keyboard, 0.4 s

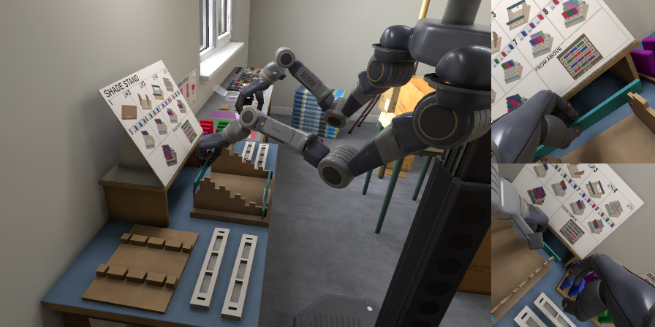R 34 402 1135, 0 100 0, -100 0 -8, 30, tips 15 24 124, 24 69 125, 6 69 125, -10 40 66, -21 39 60. L -110 520 963, -21 98 4, 96 21 -16, 0, tips 15 -39 124, 24 -54 125, 6 -53 126, -10 -40 62, -19 -35 60. Base. Camera 644, 2 47 88, 100 -5 0

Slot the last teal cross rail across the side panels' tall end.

L> d5 f3 s1
